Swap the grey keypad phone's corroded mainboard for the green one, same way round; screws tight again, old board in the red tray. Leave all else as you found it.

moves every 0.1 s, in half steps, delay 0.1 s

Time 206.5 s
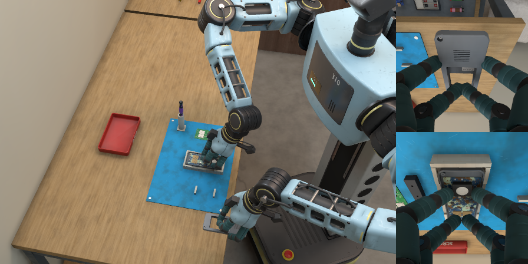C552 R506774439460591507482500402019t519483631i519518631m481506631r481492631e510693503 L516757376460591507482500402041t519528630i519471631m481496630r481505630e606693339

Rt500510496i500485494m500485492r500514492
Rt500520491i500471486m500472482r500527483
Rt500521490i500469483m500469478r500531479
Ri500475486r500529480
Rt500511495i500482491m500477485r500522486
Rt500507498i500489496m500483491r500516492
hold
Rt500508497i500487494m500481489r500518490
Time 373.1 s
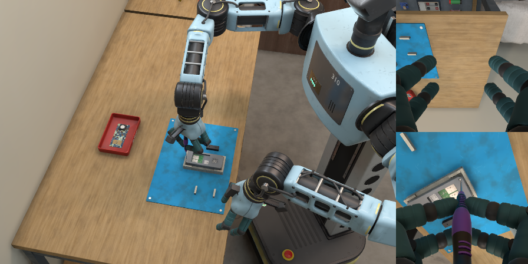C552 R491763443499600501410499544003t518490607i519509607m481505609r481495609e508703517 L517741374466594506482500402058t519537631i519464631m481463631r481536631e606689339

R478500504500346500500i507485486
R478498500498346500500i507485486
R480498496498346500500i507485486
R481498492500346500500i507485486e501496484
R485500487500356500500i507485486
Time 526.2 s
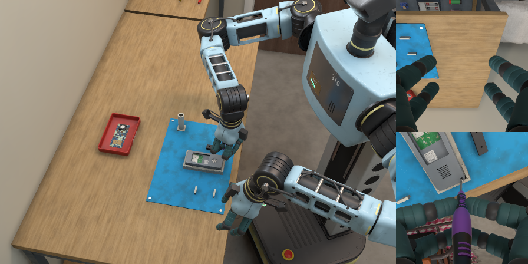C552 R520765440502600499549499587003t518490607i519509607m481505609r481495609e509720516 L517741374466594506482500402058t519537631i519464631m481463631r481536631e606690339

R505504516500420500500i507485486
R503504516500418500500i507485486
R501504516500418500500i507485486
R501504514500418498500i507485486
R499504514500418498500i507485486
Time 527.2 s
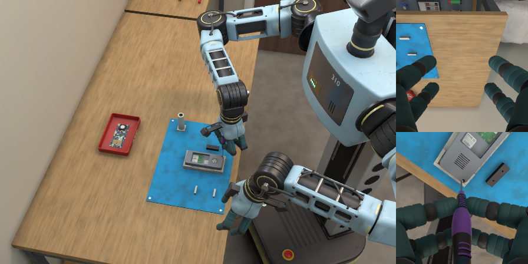C552 R520765445501600502443499582003t518490607i519509607m481505609r481495609e509717520 L517741374466594506482500402058t519537631i519464631m481463631r481536631e606690339

R491504513500418500500i507485486
R493504511502430498500i507485486
R495504507502454498500i507485486
R498504504i507485486
Ri507485486
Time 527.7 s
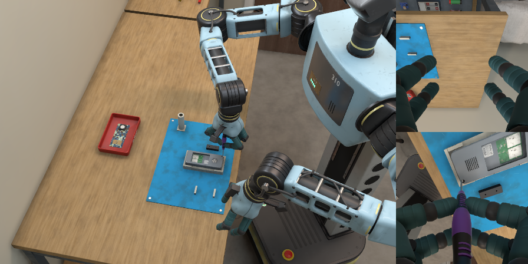C552 R518765446500600502412499548003t518490607i519509607m481505609r481495609e509716521 L517741374466594506482500402058t519537631i519464631m481463631r481536631e606690339

R502504504500496500500i507485486
Ri507485486
Ri507485486
Ri507485486
Ri507485486
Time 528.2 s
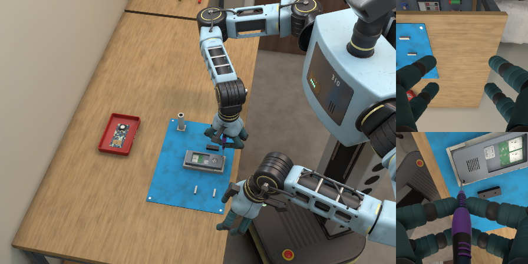C552 R518765446500600502411499545003t518490607i519509607m481505609r481495609e509716521 L517741374466594506482500402058t519537631i519464631m481463631r481536631e606690339

Ri507485486
Ri507485486
Ri507485486
Ri507485486
Ri507485486
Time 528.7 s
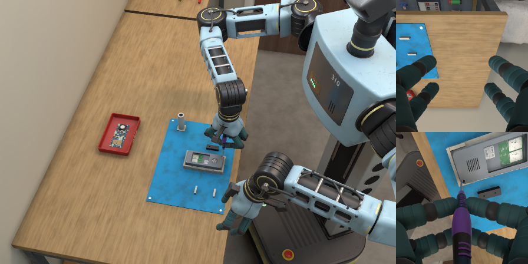C552 R519765446500600502411499545003t518490607i519509607m481505609r481495609e509716521 L517741374466594506482500402058t519537631i519464631m481463631r481536631e606690339

Ri507485486
Ri507485486
Ri507485486
Ri507485486
Ri507485486
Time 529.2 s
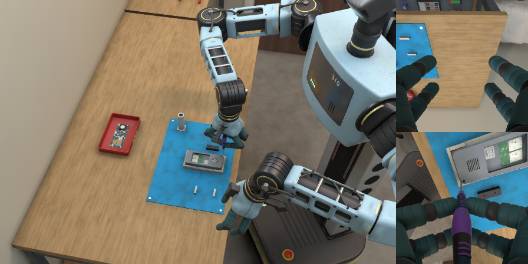C552 R519765447500600502411499545003t518490607i519509607m481505609r481495609e509716521 L517741374466594506482500402058t519537631i519464631m481463631r481536631e606690339

Ri507485486
Ri507485486
Ri507485486
Ri507485486
Ri507485486
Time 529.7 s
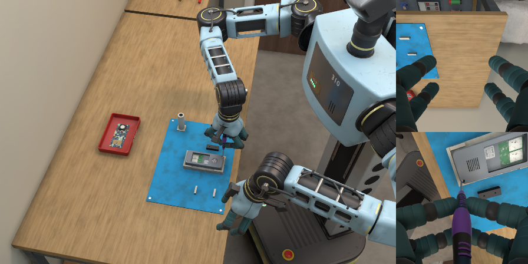C552 R519765447500600502411499545003t518490607i519509607m481505609r481495609e509716521 L517741374466594506482500402058t519537631i519464631m481463631r481536631e606690339

Ri507485486
Ri507485486
Ri507485486
Ri507485486
Ri507485486
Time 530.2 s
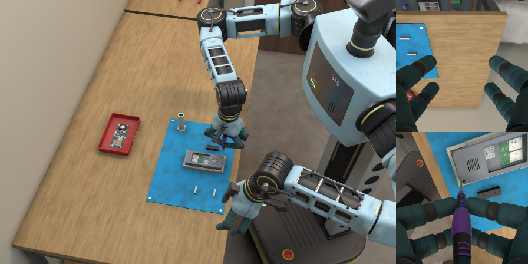C552 R519765447500600502411499545003t518490607i519509607m481505609r481495609e509716521 L517741374466594506482500402058t519537631i519464631m481463631r481536631e606690339

Ri507485486
Ri507485486
R500504502i507485486
Ri507485486
Ri507485486
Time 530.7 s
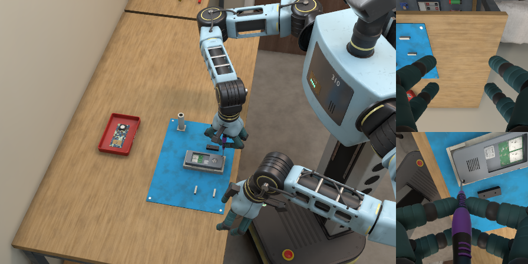C552 R518765446500600502411499545003t518490607i519509607m481505609r481495609e509716521 L517741374466594506482500402058t519537631i519464631m481463631r481536631e606690339

Ri507485486
Ri507485486
Ri507485486
Ri507485486
Ri507485486
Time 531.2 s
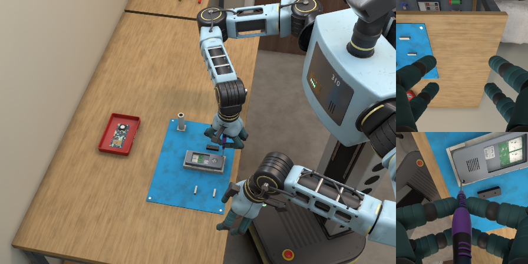C552 R518765446500600502411499545003t518490607i519509607m481505609r481495609e509716521 L517741374466594506482500402058t519537631i519464631m481463631r481536631e606690339

Ri507485486
Ri507485486
Ri507485486
Ri507485486
Ri507485486
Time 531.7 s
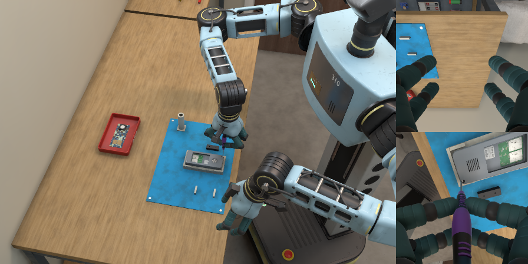C552 R518765446500600502411499545003t518490607i519509607m481505609r481495609e509716521 L517741374466594506482500402058t519537631i519464631m481463631r481536631e606690339

Ri507485486
Ri507485486
R502502502i507485486
R502500502i507485486
Ri507485486
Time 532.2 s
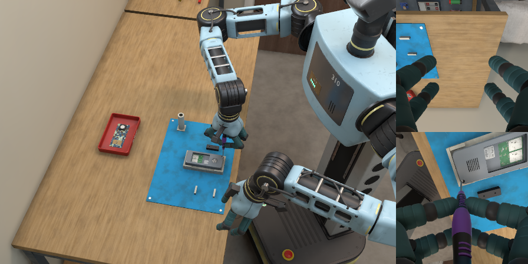C552 R518765446500600502411499545003t518490607i519509607m481505609r481495609e509716521 L517741374466594506482500402058t519537631i519464631m481463631r481536631e606690339

Ri507485486
Ri507485486
R502498502i507485486
Ri507485486
Ri507485486
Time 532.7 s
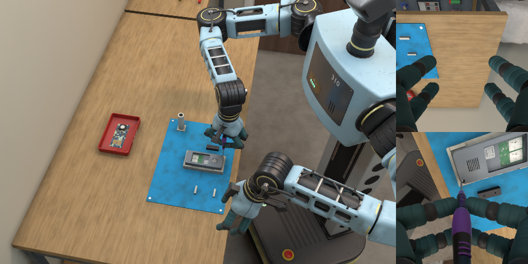C552 R519765446500600502411499545003t518490607i519509608m481505609r481495609e509716521 L517741374466594506482500402058t519537631i519464631m481463631r481536631e606690339

Ri507485486
Ri507485486
Ri507485486
R500498502i507485486
Ri507485486
Ri507485486
Ri507485486
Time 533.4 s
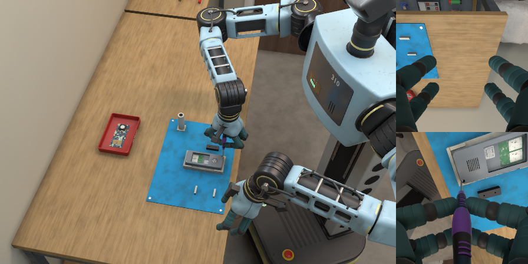C552 R518765446501600502411499545003t518490607i519509608m481505609r481495609e509716521 L517741374466594506482500402058t519537631i519464631m481463631r481536631e606690339

R502498504i507485486
Ri507485486
Ri507485486
R500498502i507485486
Ri507485486
Ri508485486
R502498502i508485486
Ri508485486
Ri508485486
Ri508485486
Ri508485486
Ri508485486
Ri508485486
R500498502i508485486
R500496502i508485486
R502498500i508485486
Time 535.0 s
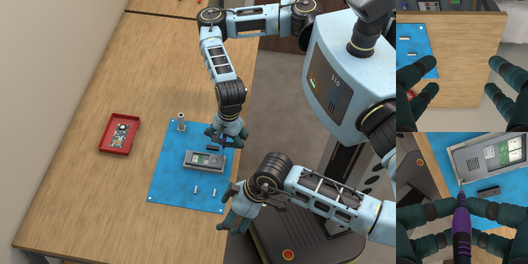C552 R518765447501600502411499545003t518490607i519509608m481505609r481495609e509715521 L517741374466594506482500402058t519537631i519464631m481463631r481536631e606690339

R506498499i508485486
R506502499i508485486
R506504499i508485486
R504506500i508485486
Rt499510492i508485486
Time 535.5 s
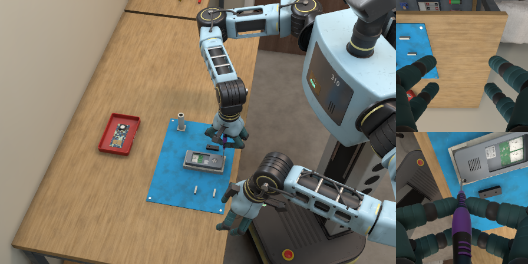C552 R519765446500600502411499545003t518490607i519509608m481505609r481495609e509716520 L517741374466594506482500402058t519537631i519464631m481463631r481536631e606690339

R502502502i508485486
R500502504i508485486
Ri508485486
R498500504i508485486
Ri508485486
